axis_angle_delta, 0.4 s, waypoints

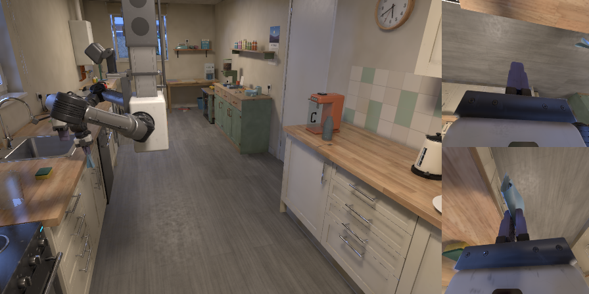R 395 -202 68, -14 -1 -99, -99 -3 14, 6. L 389 184 291, 0 0 -100, 0 -100 0, 0. Base. Camera -30 1556 723, -22 -91 -36, -97 24 0

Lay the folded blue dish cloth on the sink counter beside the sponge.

right position: 11.5 0.3 -2.8; rotation: -0.02 1.00 0.00 24.7; gripper: 0.6
left position: 0.0 0.0 0.0; gripper: 0.0
base: 0.0 0.0 0.0
